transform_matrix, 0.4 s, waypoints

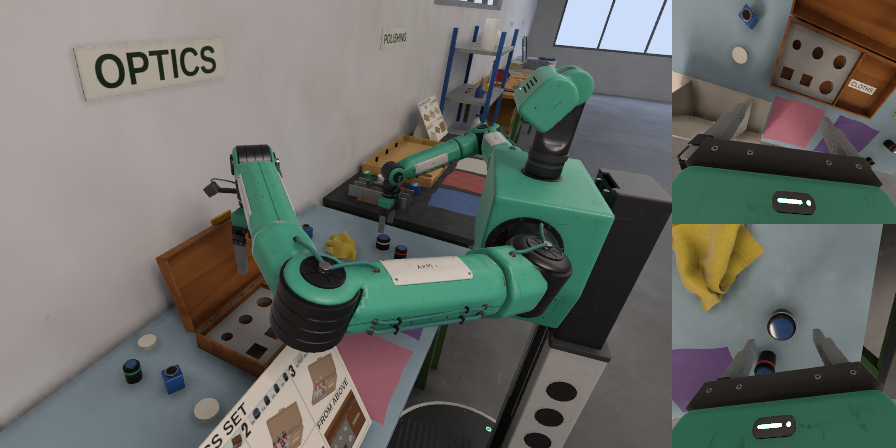R 436 -449 100, 1 0 -100, -15 -99 0, 83. L 599 242 337, 0 0 -100, 0 -100 0, 110. Base. Camera 226 898 829, 25 -84 -48, -95 -32 6
right matrix: 0.988 -0.152 0.007 0.436 -0.152 -0.988 0.001 -0.449 0.007 -0.002 -1.000 0.100; gripper: 0.083
left matrix: 1.000 0.001 -0.002 0.599 0.001 -1.000 0.000 0.242 -0.002 0.000 -1.000 0.337; gripper: 0.110
base: 0.000 0.000 0.000

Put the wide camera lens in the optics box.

right matrix: 0.988 -0.152 0.007 0.435 -0.152 -0.988 0.001 -0.445 0.007 -0.002 -1.000 0.061; gripper: 0.073
left matrix: 1.000 0.001 -0.001 0.599 0.001 -1.000 0.000 0.242 -0.001 0.000 -1.000 0.337
